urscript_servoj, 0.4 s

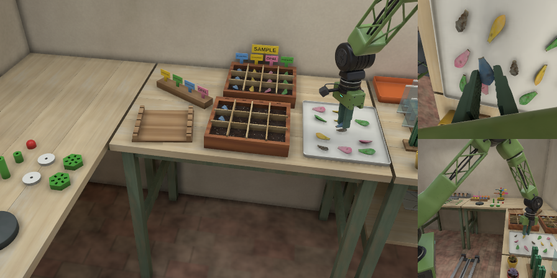R joints 7 40 110 1 36 -87, 774 -90 62, -12 2 -99, 97 -19 -12, 21. Torso joints 622. Base. Camera -31 787 831, 72 -35 -60, -43 -90 1
servoj([0.1281, 0.7036, 1.9231, 0.0145, 0.6331, -1.5139])
rq_move(202)
set_torso([0.622])
set_base([0.000, 0.000, 0.0000])

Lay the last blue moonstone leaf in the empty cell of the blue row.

servoj([0.0299, 0.7101, 1.8606, 0.0990, 0.6654, -1.0574])
rq_move(204)
